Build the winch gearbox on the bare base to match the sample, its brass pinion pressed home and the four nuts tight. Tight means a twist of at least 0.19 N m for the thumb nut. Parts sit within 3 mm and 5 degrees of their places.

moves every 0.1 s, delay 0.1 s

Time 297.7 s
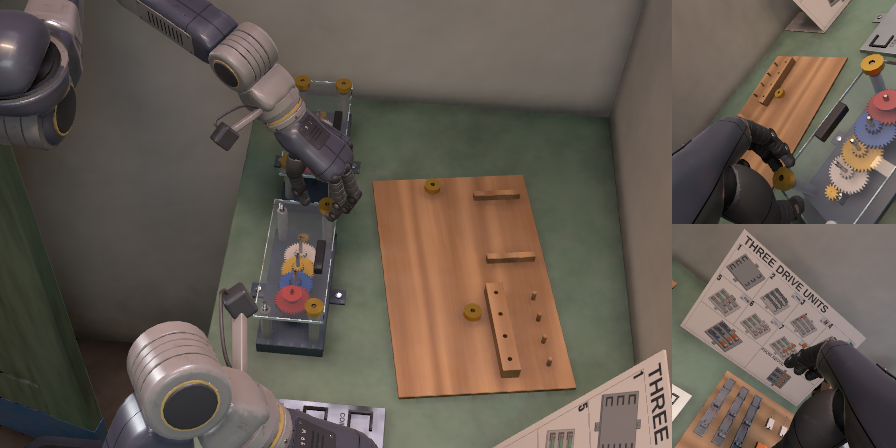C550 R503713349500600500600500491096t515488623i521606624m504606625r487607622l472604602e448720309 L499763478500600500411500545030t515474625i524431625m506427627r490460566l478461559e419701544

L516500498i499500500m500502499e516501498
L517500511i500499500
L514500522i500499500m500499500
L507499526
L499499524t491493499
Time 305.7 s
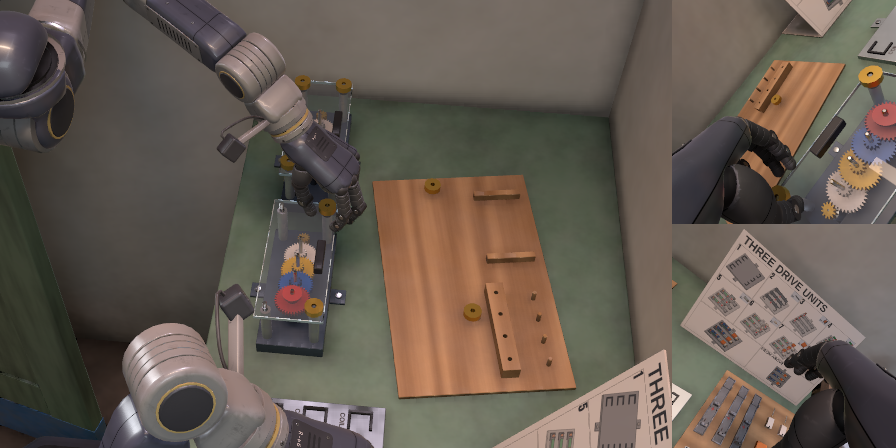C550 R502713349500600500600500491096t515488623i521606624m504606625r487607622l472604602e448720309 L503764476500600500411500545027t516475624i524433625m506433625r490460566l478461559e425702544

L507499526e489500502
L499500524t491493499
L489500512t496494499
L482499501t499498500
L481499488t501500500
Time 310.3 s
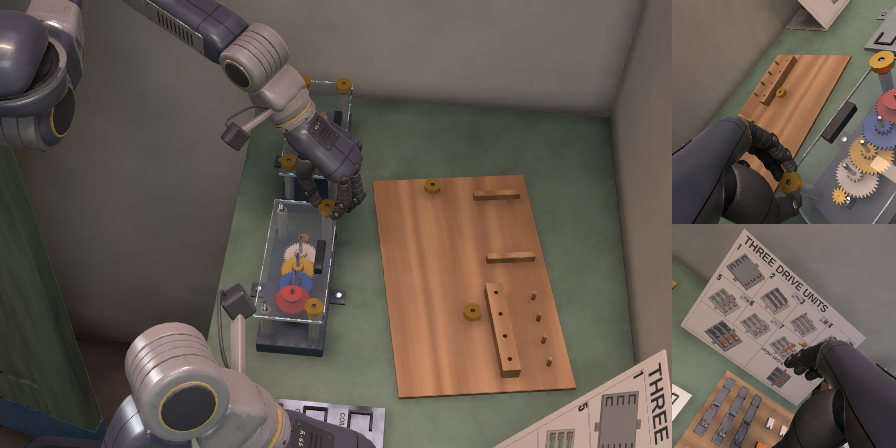C550 R503713349500600500600500491096t515488623i521606624m504606625r487607622l472604602e448720309 L502764480500600500411500545016t515469624i523438625m506438625r490460564l479461558e421701544

L500499500500525500500r500500497l501500498
L499499499500533500500t504468486i498518493m500515493r500500497l500500498
L499499499500537500500t502475491i497515495m500510496r500500497l500500498
L498499499500539500500t502477491i497514495m500509496l500500498
L498499499500539500500r500499497l500499498e526517493
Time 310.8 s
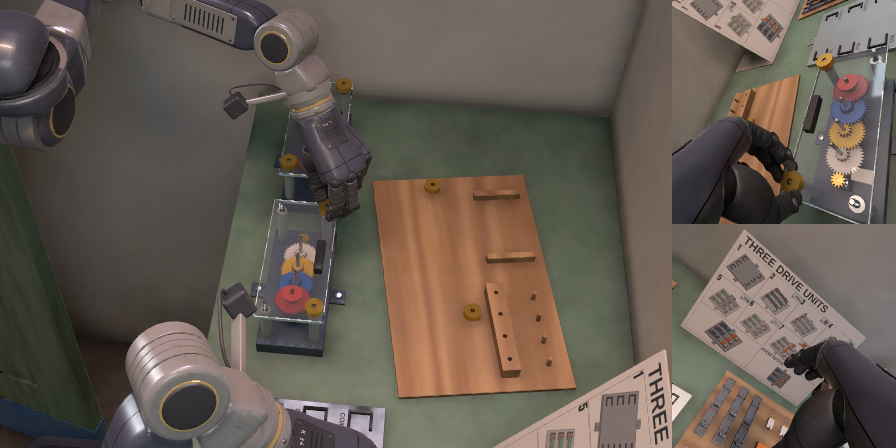C550 R503713349500600500600500491096t515488623i521606624m504606625r487607622l472604602e448720309 L502764480500600500446499584015t516469624i524437625m506440624r490460560l479460554e423711544

L498499499500539500500t501477491l500499498
L498499499500539500500t501475491i498515495m500510496e533505489
L498499499500539500500r499499499l500499499
L497499499501539500500t501472489i498517494m500511495l500499499e535497485
L497499500501539500500t500468486i498519493m499513494r500499499
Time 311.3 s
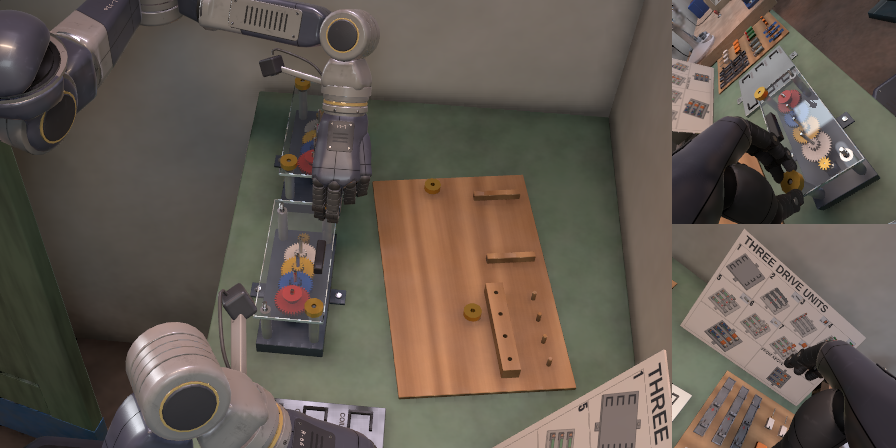C550 R503714349500600500600500491096t515488623i521606624m504606625r487607622l472604602e448720308 L502764480500600499517500599015t517469624i523437626m506441625r490459557l478459552e439717539

L497499500501539500500t500467484i497520492r500499499e534493481
L497499501501539500500t499467485
L497499500501539500500r500498499e530487479
L497498500501539500500t495469486e529472478
L497498501501539500500e528463475
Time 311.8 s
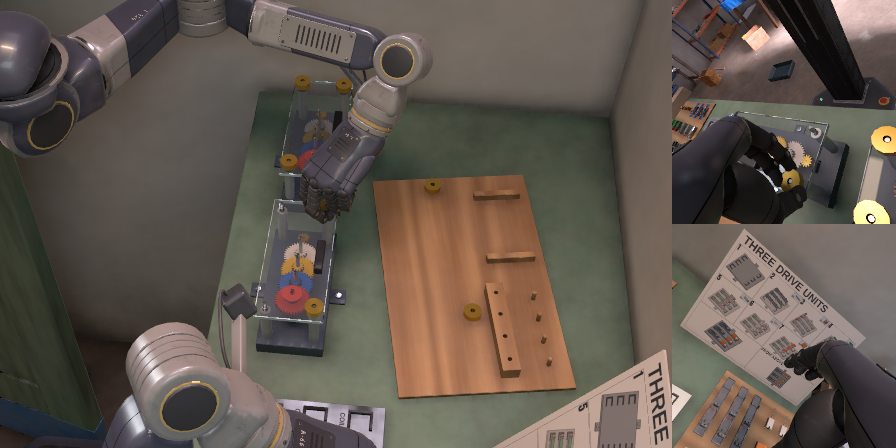C550 R503713349500600500600500491096t515488623i521606624m504606625r487607622l472604602e448720308 L502764479500600499583500556012t523467623i522437626m504444624r490457556l478458551e460709527

L497498502501539500500t491469485i498521491e524464474
L497498502502539500500e519473475
L497498503502531500500t495485495i499512497m501503498
L497498503501515500500t499501500i499500500m500499500
L497498504501505499500t497503501i500499500m500497501
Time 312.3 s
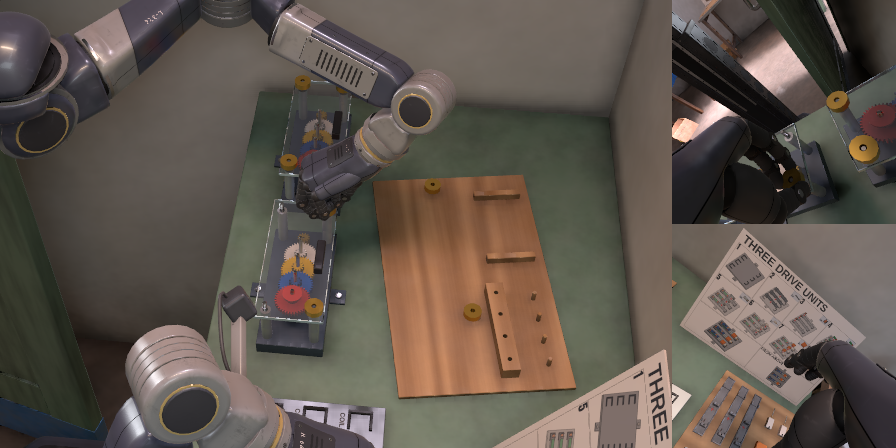C550 R503714349500600500600500491096t515488623i521606624m504606625r487607622l472604602e448720308 L502765479499600499600501504010t528466623i522436626m504447623r490457556l478458551e468698517

Lt496504501i500498500m500494501
Lt496504500i500497500m500493501
Lt494507500i500494499m500485501r500501502l500501501
Lt491507500i501496500m501485501r500504504l500501503
Lt491505501i501498500m502490501r500501505l500501503
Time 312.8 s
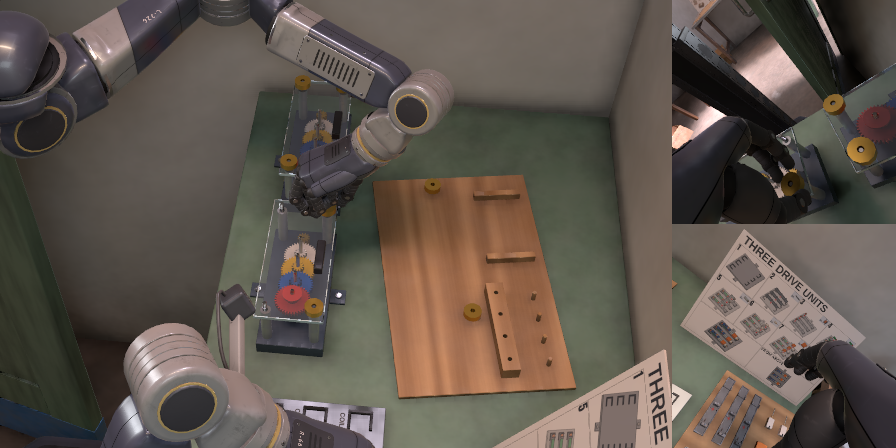C550 R502713349500600500600500491096t515488623i521606624m504606625r487607622l472604602e448720308 L502764480500600500600500502026t523474624i522431625m504436624r490457557l478459552e468698517

Lt494501501m502497501r500501503l501502506
L501500501r499499505l500500503
Lt499499500l500500503
Ll500500502
Lr500500502l501501503
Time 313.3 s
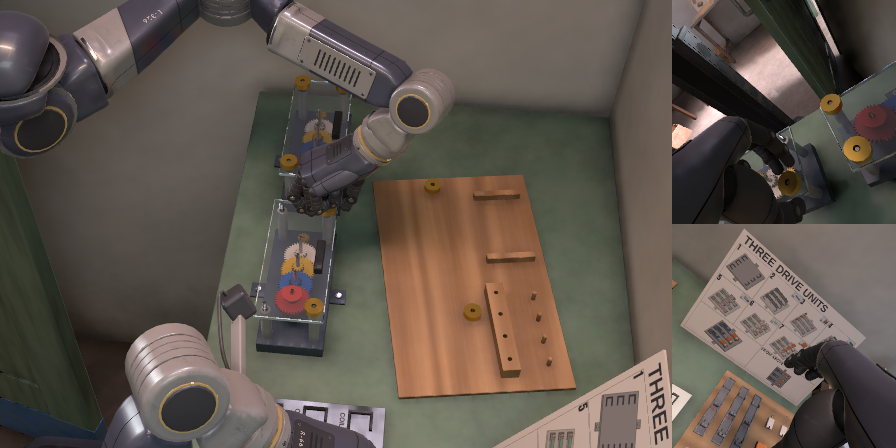C550 R503713349500600500600500491096t515488623i521606624m504606625r487607622l472604602e448720309 L502764480500600500600500502032t516476624i523430626m506430625r490459564l478460558e468698517

Ll501500501
L499499500500497500500r500501501l501500501
L499499500500481500500e496503506
L499500500500465500500r500501501
L498500501500459500500e482504520
L498498501500461500500t500501500i501499500m500499500
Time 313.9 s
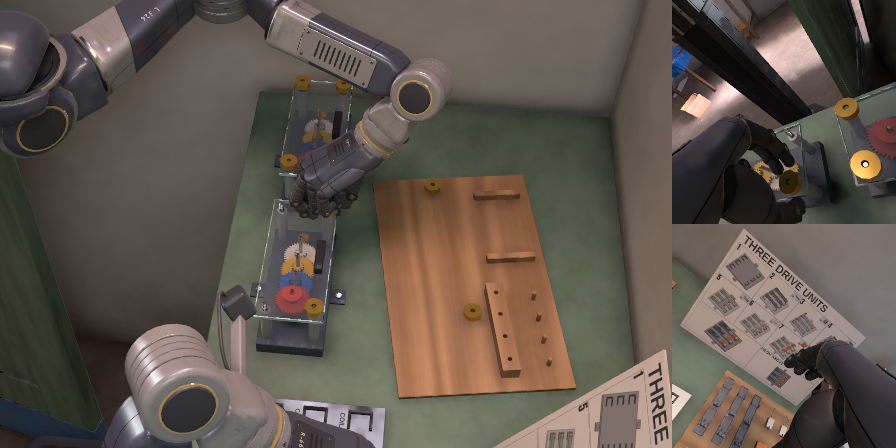C550 R503714349500600500600500491096t515488623i521606624m504606625r487607622l472604602e448720308 L502764480500600501596500529032t515476624i523430626m506430625r490459566l479461560e465699521

L500492499500475500500
L503486497499490499500e498493501
L511487492499493499500
L519493488500489500500
L525500484500485500500
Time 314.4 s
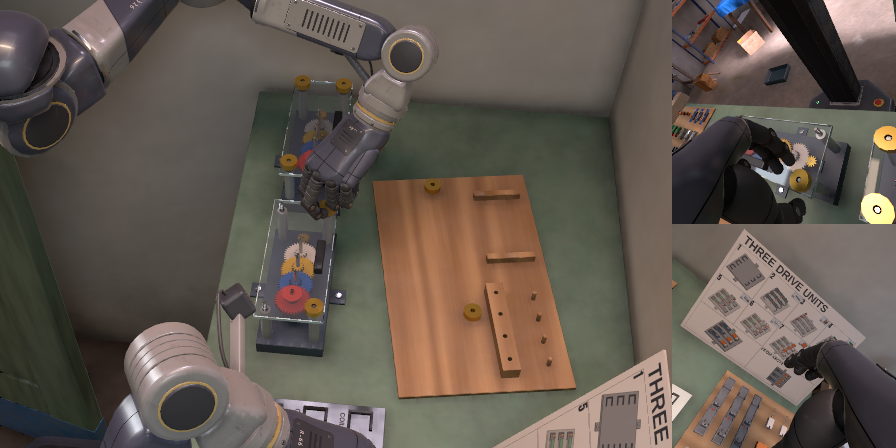C550 R502713349500600500600500491096t515488623i521606624m504606625r487607622l472604602e448720308 L505760479500600500575500566033t515477624i524429626m506429625r490460566l479461560e460698526

L528504483500483500500e516506485
L529505482500482500500e516506484
L530505481500482499500e515506484
L530506481500482499500e515507483
L529506481500482499500e514506483
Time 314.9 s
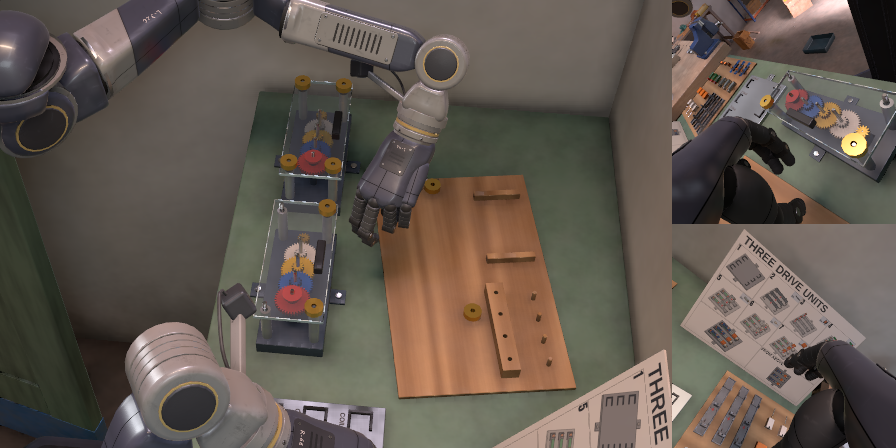C550 R503713349500600500600500491096t515488623i521606624m504606625r487607622l472604602e448720309 L521762469499600500550500586033t515477624i524429626m506429625r490460566l479461560e468701518

L530505481500483499500
L530505482500483499500
L530506481500482499500
L529505481500482499500
L528506482500482499500e512505479
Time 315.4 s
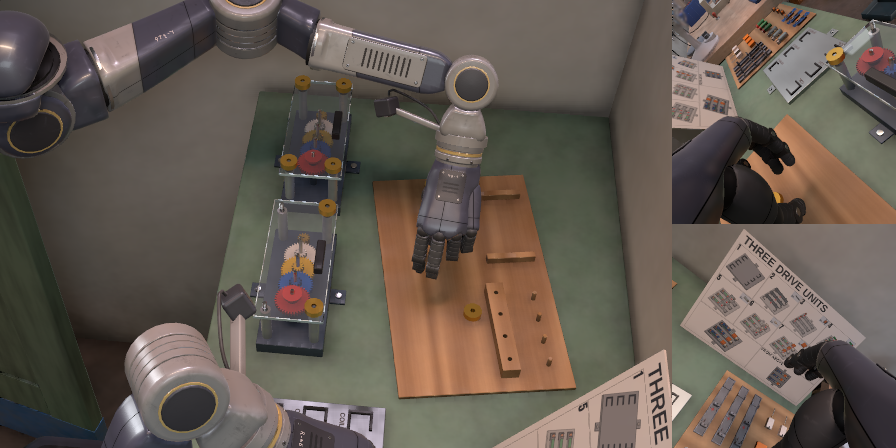C550 R503713349500600500600500491096t515488623i521606624m504606625r487607622l472604602e448720308 L538765459499600500518500598033t515477624i524429626m506429625r490460566l479461560e475705508

L526509484500483499500e511504479
L521516487500487499500
L515522491500491499500
L508521495500495499500
L502516498
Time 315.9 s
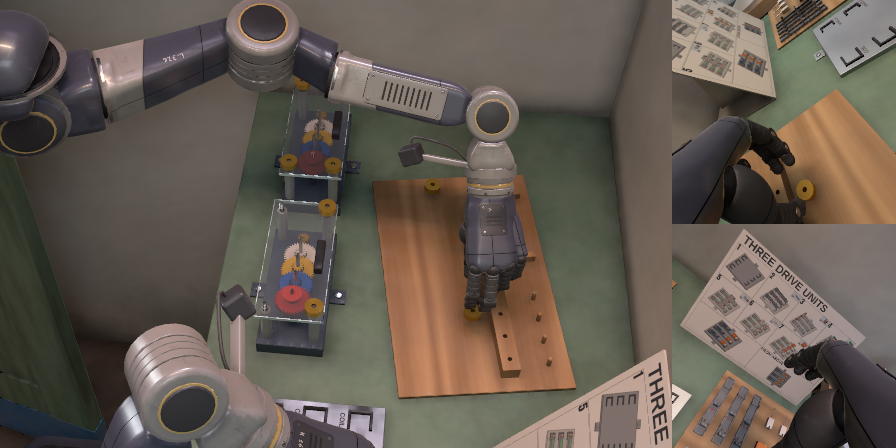C550 R503714349500600500600500491096t515488623i521606624m504606625r487607622l472604602e448720308 L552773451499600500491500600033t515477624i524429626m506429625r490460566l479461560e480710498

L499509500
L498504500
hold
hold
hold
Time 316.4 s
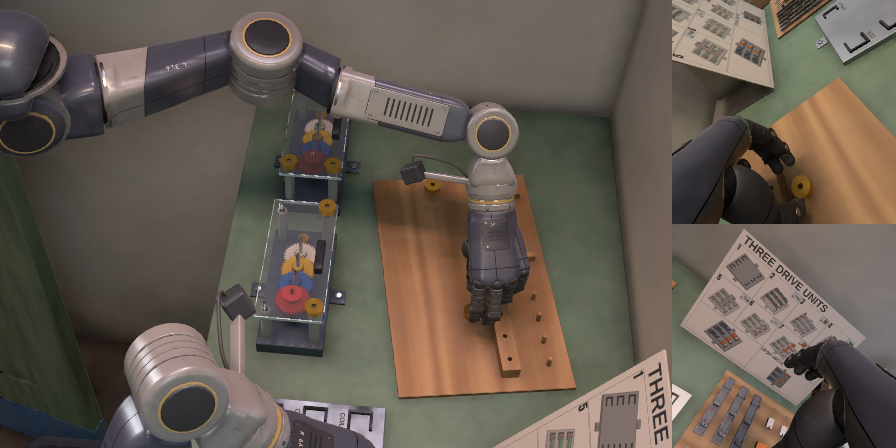C550 R503713349500600500600500491096t515488623i521606624m504606625r487607622l472604602e448720308 L552778450500600500489500599033t515477624i524429626m506429625r490460566l479461560e480713496

hold
hold
L497498500
hold
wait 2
L498506500
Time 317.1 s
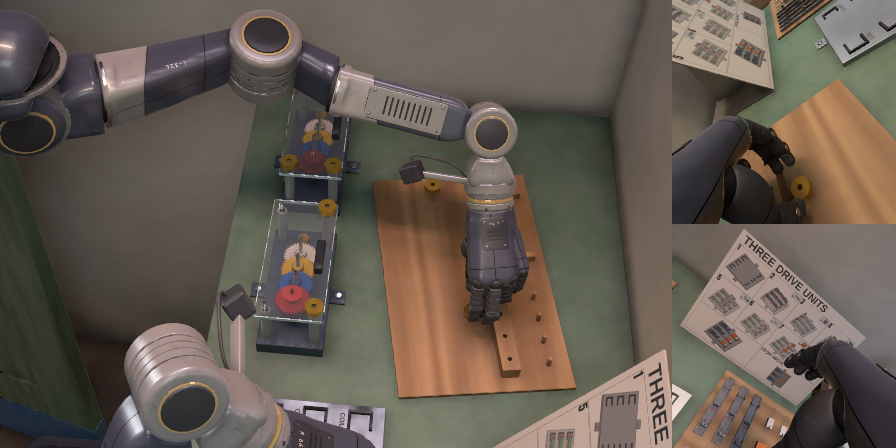C550 R503713349500600500600500491096t515488623i521606624m504606625r487607622l472604602e448720308 L552778450500600500489500599033t515477624i524429626m506429625r490460566l479461560e480713497

L498513500
L498514500
L498511500
L498505500
hold
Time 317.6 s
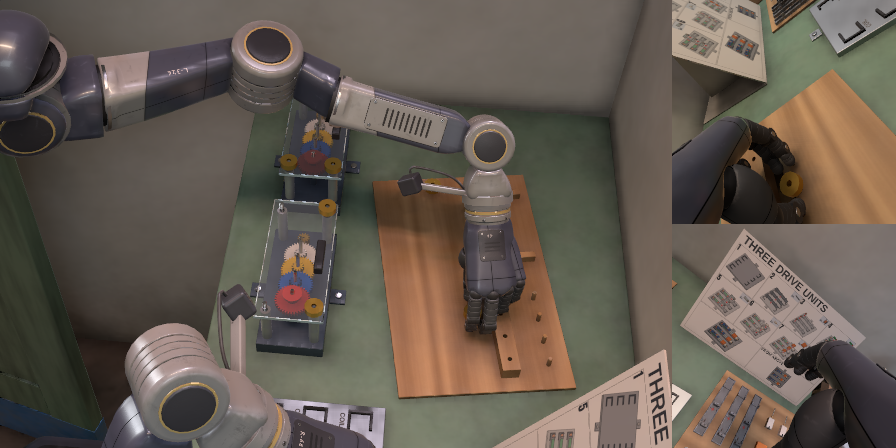C550 R503714349500600500600500491096t515488623i521606624m504606625r487607622l472604602e448720308 L552784450500600500489500599033t515477624i524429626m506429625r490460566l479461560e480716496

hold
Lt500495500i500505500m500504500
Li500506500m500505500
Lt500495500i500506500m500505500
Lt500495500i500507500m500505500
Li500506500m500505500
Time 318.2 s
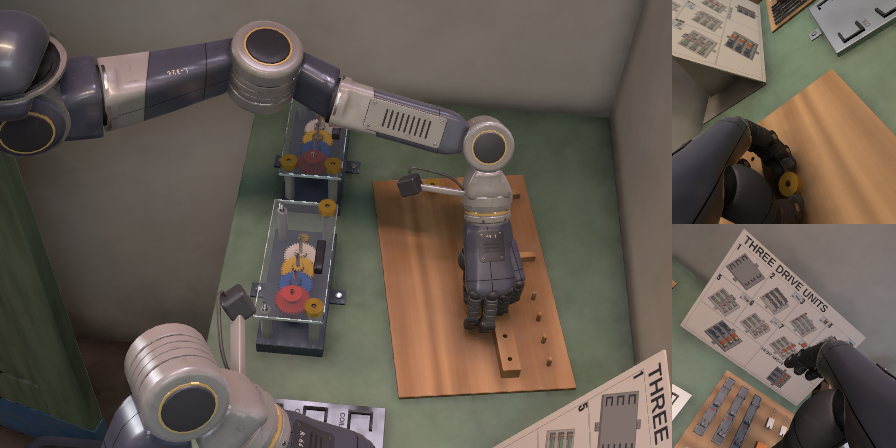C550 R503713349500600500600500491096t515488623i521606624m504606625r487607622l472604602e448720308 L552784450500600500489500599024t516473624i524434626m506434625r490460566l479461560e480716496

Lt499496500i499507500m500505500
Lt500498499i499503499m500501499
Lt501493497i499503498m500502498r500500498l500500499
Lt501489497i499504498m500503498r500500497l500500497
Ll501500497
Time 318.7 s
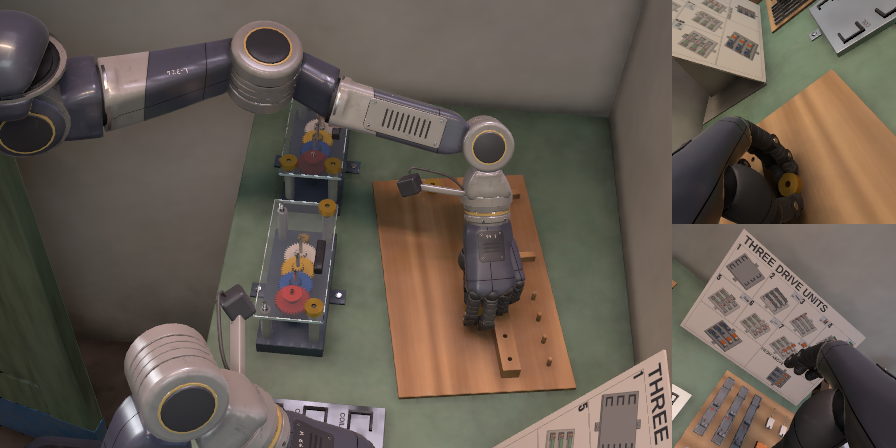C550 R503713349500600500600500491096t515488623i521606624m504606625r487607622l472604602e448720308 L552784450500600500489500599019t515471624i524439626m506437625r490460566l479461560e480716496

Lt501491498r500500497
Lt501492498r500500497l501499498
Ll500500498
Lr500500497l500500498
Ll500500498
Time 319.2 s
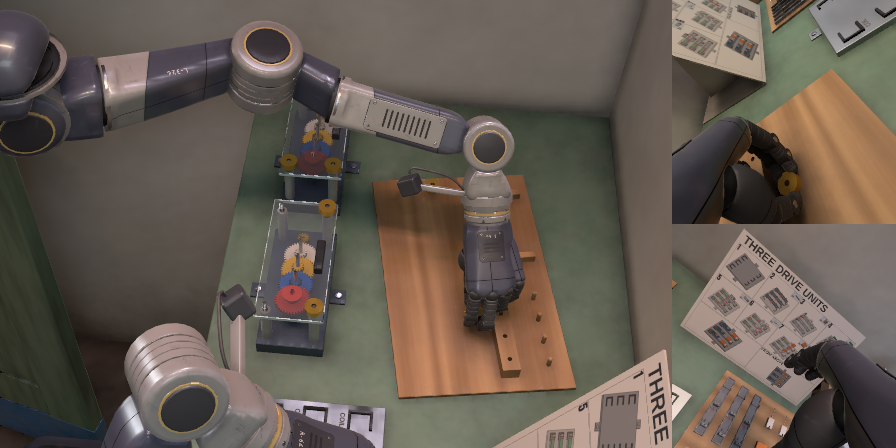C550 R503713349500600500600500491096t515488623i521606624m504606625r487607622l472604602e448720308 L552784450500600500489500599017t515470624i524438626m506436625r490460561l479460555e480716496

Lr500499497l500499498e501509497
Le499515498
Lr500499498l500499498e500515497
Le500512496
Le500512495
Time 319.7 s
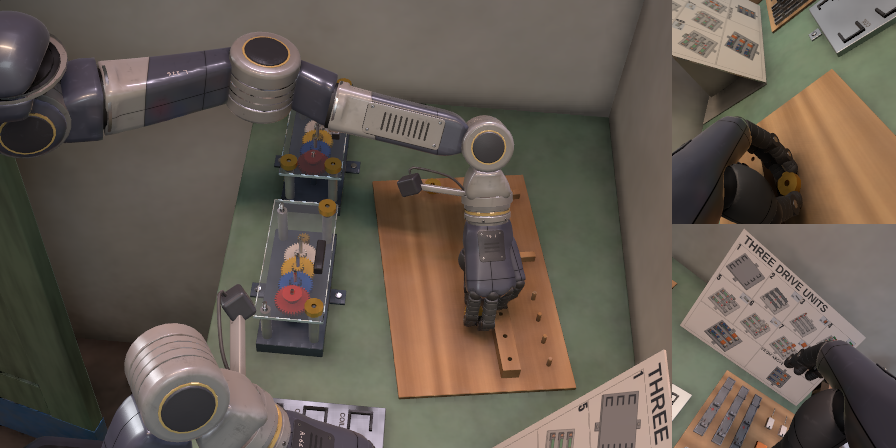C550 R503713349500600500600500491096t515488623i521606624m504606625r487607622l472604602e448720308 L552784450500600500489500599017t515470624i524438626m506436625r490459557l478459552e479722496

Lt502492498r500499499l500499499e500513494
L498497500
L499490500
L498481500t501492498r500499499
L494472500500499500500
